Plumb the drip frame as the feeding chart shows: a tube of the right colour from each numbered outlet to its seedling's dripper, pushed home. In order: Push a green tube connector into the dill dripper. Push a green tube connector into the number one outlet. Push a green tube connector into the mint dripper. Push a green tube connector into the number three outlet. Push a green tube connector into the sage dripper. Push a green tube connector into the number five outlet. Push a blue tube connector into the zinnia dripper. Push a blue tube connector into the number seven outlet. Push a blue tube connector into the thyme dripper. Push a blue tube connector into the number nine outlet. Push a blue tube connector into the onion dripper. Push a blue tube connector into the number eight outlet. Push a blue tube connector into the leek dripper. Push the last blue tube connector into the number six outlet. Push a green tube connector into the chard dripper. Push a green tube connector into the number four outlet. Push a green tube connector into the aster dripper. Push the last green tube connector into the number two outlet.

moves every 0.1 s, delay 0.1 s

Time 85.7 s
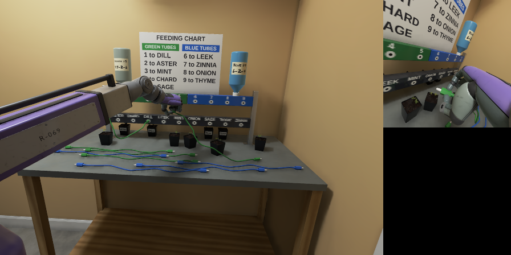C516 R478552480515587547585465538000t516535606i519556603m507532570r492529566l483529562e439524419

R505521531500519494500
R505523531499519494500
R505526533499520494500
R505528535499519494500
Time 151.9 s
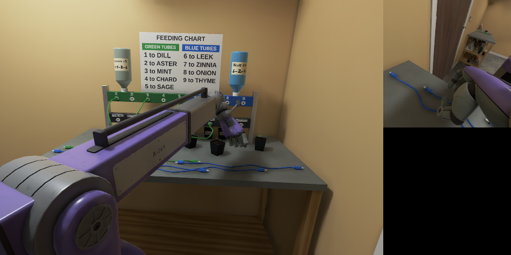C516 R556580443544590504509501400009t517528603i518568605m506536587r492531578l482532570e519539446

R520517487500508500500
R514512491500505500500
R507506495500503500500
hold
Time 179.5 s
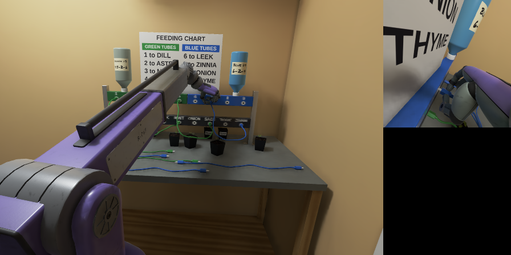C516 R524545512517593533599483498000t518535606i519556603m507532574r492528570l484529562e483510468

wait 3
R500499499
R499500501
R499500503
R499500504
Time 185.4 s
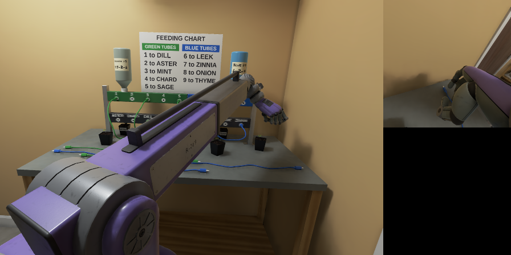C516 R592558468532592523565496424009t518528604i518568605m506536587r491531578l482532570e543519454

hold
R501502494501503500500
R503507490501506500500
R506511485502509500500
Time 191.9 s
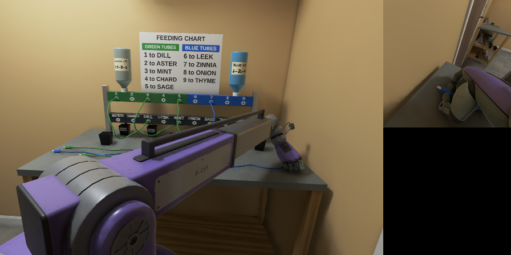C516 R613602446543590511511507401000t518536604i519558603m507532571r493528567l483529562e569556448

R498482499498500501500
R493469501497499501500
R486460503498498502500
R479456506499497502500
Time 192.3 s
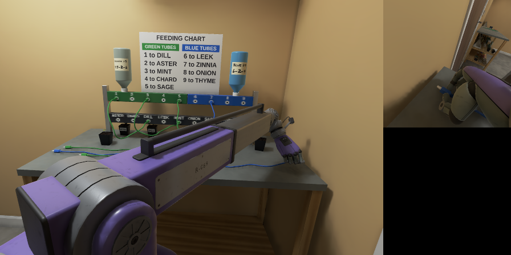C516 R611593446542590509512504401000t519537604i519558603m507532571r493528567l483529562e568550449

R473454509500495501500
R469456511501493501500
R466457513502492501500
R465459514503491501500
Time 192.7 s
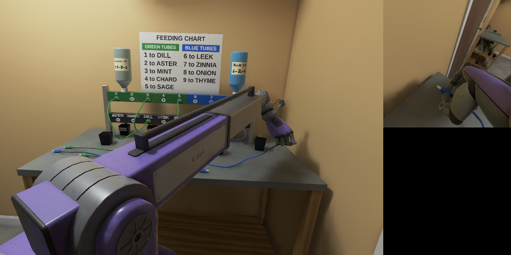C516 R598574450539591513520505402000t519537604i519558603m507532571r493528567l483529562e558533450

R464461515503491501500
R463461515504490501500
R463462516504490502500
R462464517504489502500
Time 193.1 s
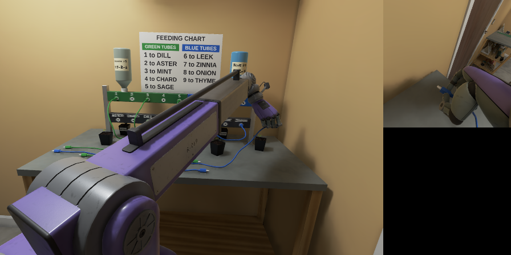C516 R582558457535591522533510406000t519537604i519558603m507532571r493528567l483529562e542517450

R462465517504489502500
R461465518504488502500
R462467520504486503500
R462469522504485503500
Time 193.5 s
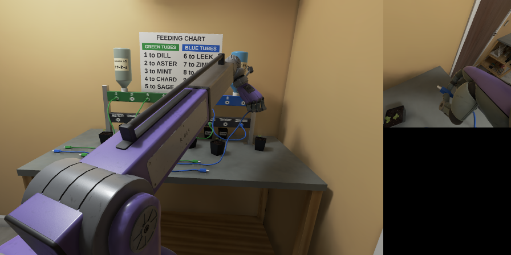C516 R565543465527591532549516414000t519537604i519558603m507532571r493528567l483529562e527503449

R463471523503484504500
R465474524503482504500
R469479525502481504500
R475487523502481504500
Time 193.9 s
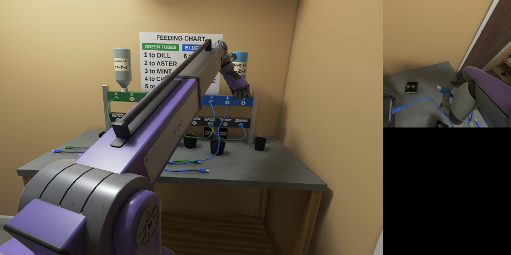C516 R549531476514590541567522429000t519537604i519558603m507532571r493528567l483529562e514491450

R480494522501481504500
R486501520501481503500
R491507519501481503500
R495515516501480503500
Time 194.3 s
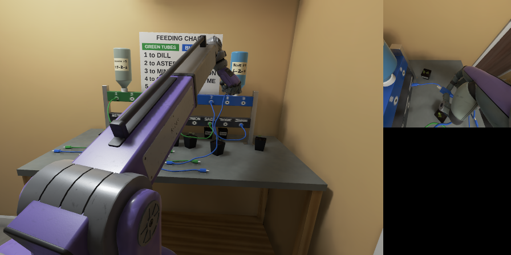C516 R540530485497590543583526451000t519537604i519558603m507532571r493528567l483529562e509488452

R500521514501481502500
R505529512502481502500
R508534511502481502500
R511541510502481502500
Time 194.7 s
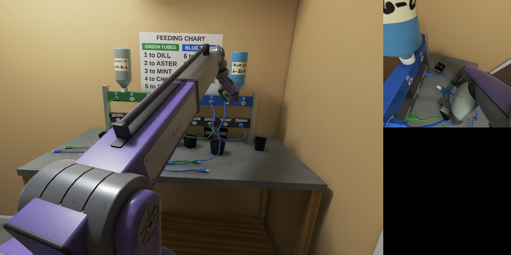C516 R539541492482589541593529476000t519537604i519558603m507532571r493528567l483529562e512495453

R512546511502482502500
R511550513503484502500
R509550515503487502500
R507544515502491502500
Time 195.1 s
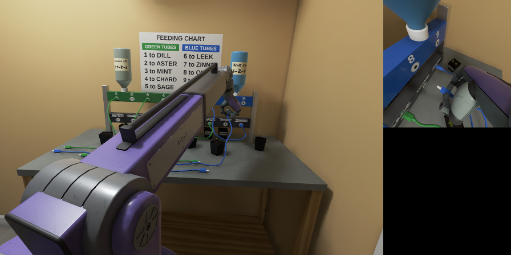C516 R543561498469588537595533502000t519537604i519558603m507532571r493528567l483529562e521512453

R503535514502495501500
R500524511
R499514507501499500500
R499506503
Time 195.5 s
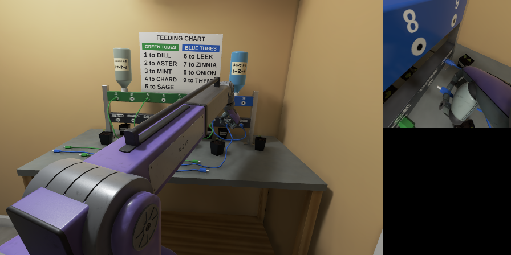C516 R543574504465587536594534509000t519537604i519558603m507532571r493528567l483529562e525525457

R500501500
hold
R501499499
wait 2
R500498500
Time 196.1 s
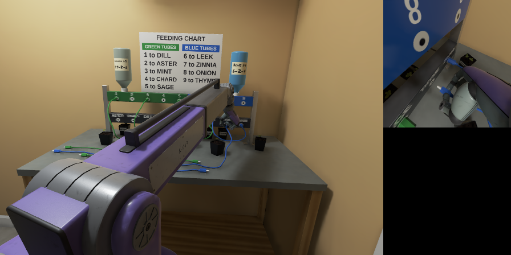C516 R543575505465586536594534509000t519537604i519558603m507532571r493528567l483529562e525527458

R501498502
R501498504
R502498504499500500500
R502498504
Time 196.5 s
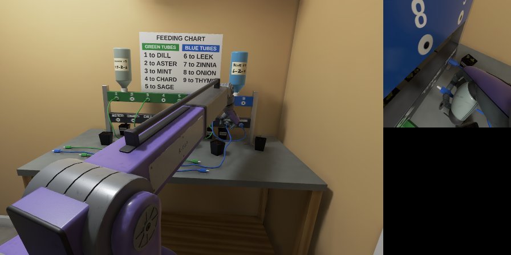C516 R543575507465586536594534509000t519537604i519558603m507532571r493528567l483529562e525527459

R501498504
R500499504
R501499503
R501499503
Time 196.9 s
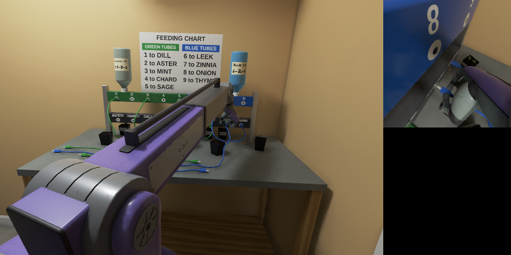C516 R543575509465587535594534509000t519537604i519558603m507532571r493528567l483529562e525526462

R501498502
R501498503
R500498503
R500499499
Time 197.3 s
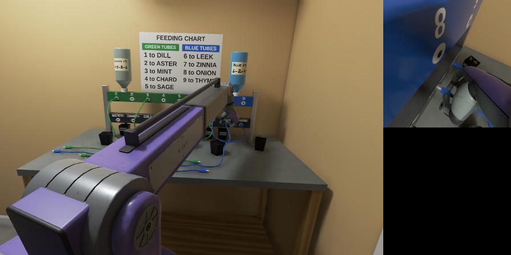C516 R544575510465587535594534509000t518537605i519558603m507532571r493528567l483529562e526527463

hold
hold
hold
hold
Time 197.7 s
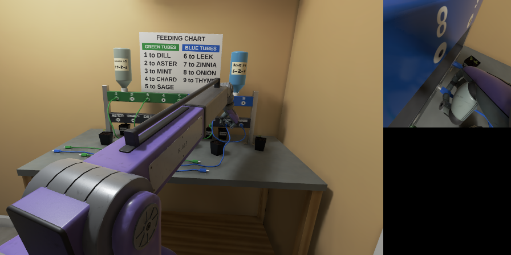C516 R544575510465587535594534509000t518537605i519558603m507532571r493528567l483529562e525527463

hold
hold
hold
hold
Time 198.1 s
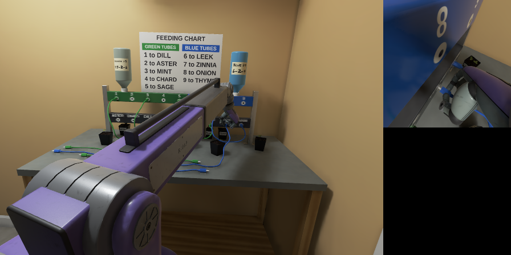C516 R544575510465587535594534509000t519537605i519558603m507532571r493528567l483529562e525527463

R499497499
R498496501
R498496503
R498497505500500500500
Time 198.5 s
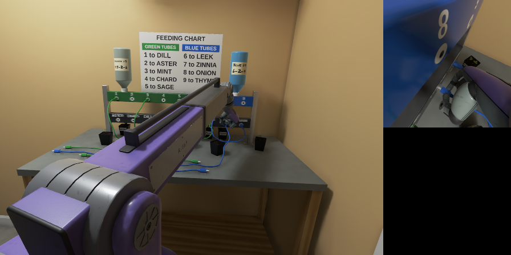C516 R543575511465587535594534509000t518537605i519558603m507532571r493528567l483529562e525526464

R498498506
R497498507
R497498509
R497499510
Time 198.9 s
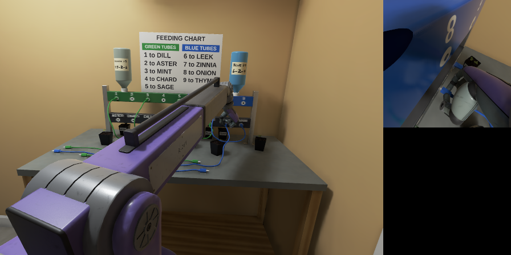C516 R543575512465587535594534508000t517537604i519558604m507532571r493528567l483529562e525526465

R497499508
R496499506
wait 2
R498498501500500500500t503514490i503487491r500500498l500500502
R500498497t501504498i501496498r500500499l500500501
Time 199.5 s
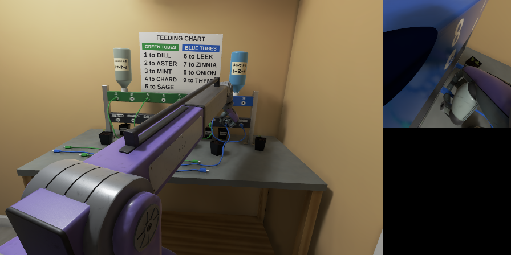C516 R544575513465587535594534508000t517537604i519559604m507532571r493528567l483529562e525526466

R500498497t500499500i500501500r500500501l501500500
R500497498r500500501l501500499
R500496498i500501500
R501494497t499499500
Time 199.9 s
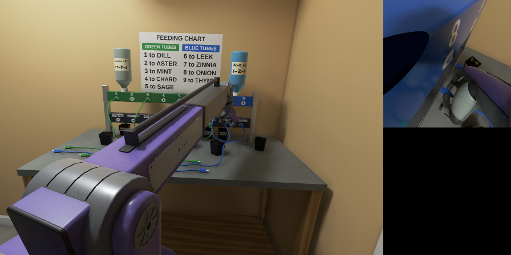C516 R544574512465587535594534508000t518536605i519560604m507532571r493528567l482529562e525526466

R503491495t499496500i499503501r500500499
R504490495t500493501i499506501m500500504r499500503l500501502
R503493496t501493500i499506501m500502506r499502505l500502505
Rm500501506r499501506l500502506
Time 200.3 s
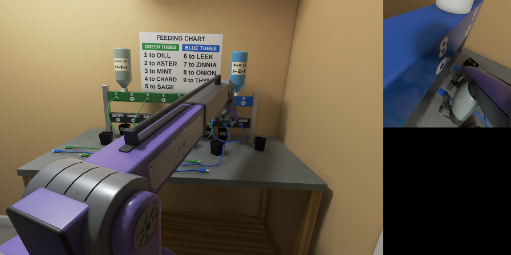C516 R545571511465587535594534508000t517532605i518563605m507532572r493528567l482529562e526523465

Rm500503510r499500505l501501504
Rt500500499r499501503l501501502
R500498498m500502507r500501503l501501502
R501492491500498500500r500501502l501501502
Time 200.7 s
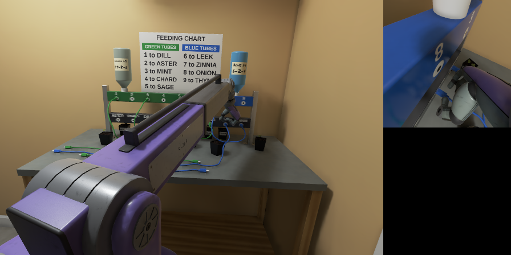C516 R545571511465587535594534508008t518528604i518567605m507534583r492529575l482530567e527523464

R503487481500496500500m499501503r500501502l500501502
R505485470500492499500l500501502
R505486462501489498500r500501501l500501502
R505491456502485497500
